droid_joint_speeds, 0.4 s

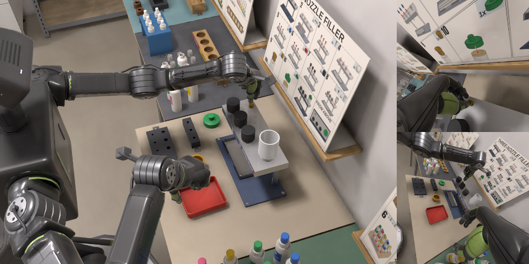R joints 118 72 -92 130 -80 69 -159, 371 -201 316, -1 0 -100, 76 65 -1, 45, tips 15 17 124, 24 77 125, 7 77 125, -10 40 65, -21 39 59. L joints 73 3 -41 54 7 -102 67, 670 149 214, -1 0 -100, -70 -71 1, 0, tips 15 -42 125, 23 -59 125, 6 -51 126, -10 -40 66, -21 -39 60. Torso joints 388. Base. Camera 284 -775 1151, 15 66 -74, 96 -27 -5

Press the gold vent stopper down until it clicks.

[0.00, 0.00, 0.00, 0.00, 0.00, 0.00, 0.00, 0.53, 0.000, 0.000, 0.000, 0.000, 0.000, 0.000, 0.000, 0.000, 0.000, 0.000, 0.000, 0.000, 0.000, 0.000, 0.000, -0.03, 0.00, 0.00, 0.00, -0.01, 0.02, 0.01, 1.00, 0.000, 0.000, 0.000, 0.000, 0.015, 0.001, 0.000, 0.000, 0.000, 0.000, 0.000, 0.000, 0.000, 0.000, 0.000, 0.000, 0.000, 0.000, 0.000]
